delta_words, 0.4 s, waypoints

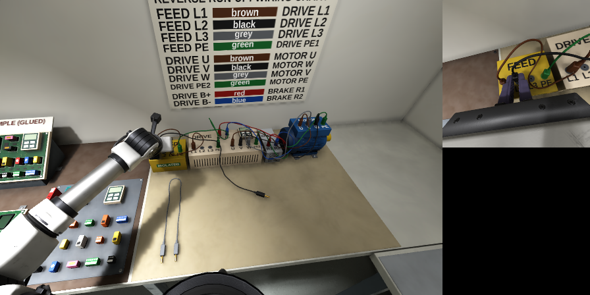R -222 497 531, -8 70 71, 99 0 11, 11. Base. Head -6 43. Camera 608, 0 69 73, 100 0 0

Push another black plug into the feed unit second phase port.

R down 10 tipright 1 close 11 B500500500
